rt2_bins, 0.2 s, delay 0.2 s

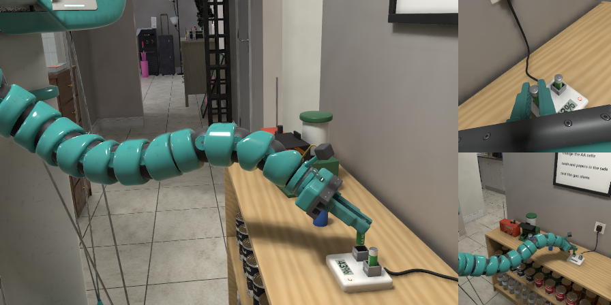R 826 186 90, 84 18 -51, 20 -98 0, 13. Camera 1092 -517 464, -61 74 -30, 78 63 -3

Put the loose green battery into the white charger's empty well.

0 128 128 128 128 128 128 255
